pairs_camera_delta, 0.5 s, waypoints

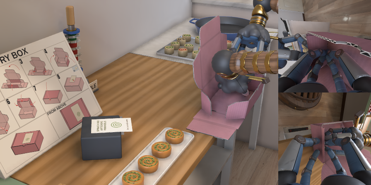R 389 -84 1468, -32 93 -17, -88 -35 -30, 44, tips 0 -36 178, 28 0 176, 0 28 176, -34 -5 178. L 378 -31 1473, 40 21 89, 42 82 -39, 3, tips 0 15 181, 9 3 178, -2 -8 178, -13 3 181. Base. Camera 647, -1 -90 -43

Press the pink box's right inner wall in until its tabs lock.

R: position x=-4 y=+5 z=-7 rotation rx=-1.2 ry=-0.5 rz=+0.3 grip=-14 thumb thumb_x=+0 thumb_y=+5 thumb_z=-1 index index_x=+0 index_y=+0 index_z=+0 middle middle_x=+0 middle_y=+0 middle_z=+0 ring ring_x=+7 ring_y=+5 ring_z=-2 | L: position x=+5 y=+13 z=+15 rotation rx=+0.6 ry=+0.2 rz=-0.1 grip=-2 thumb thumb_x=+0 thumb_y=-5 thumb_z=-2 index index_x=+2 index_y=-6 index_z=+0 middle middle_x=+3 middle_y=-3 middle_z=+1 ring ring_x=+4 ring_y=-3 ring_z=-2 | base forward=+0 left=+0 turn_left=+0.0
